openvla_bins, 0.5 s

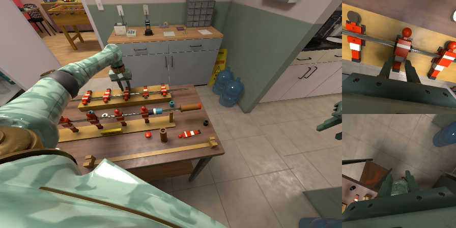R 505 55 359, 13 52 85, 75 51 -42, 35. L -284 -160 719, 0 64 77, -98 14 -12, 34. Base. Head 25 50. Camera 523, 0 -64 -77

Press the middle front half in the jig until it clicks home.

128 128 128 128 128 128 82 132 145 104 128 128 128 17 128 128 128 128 128
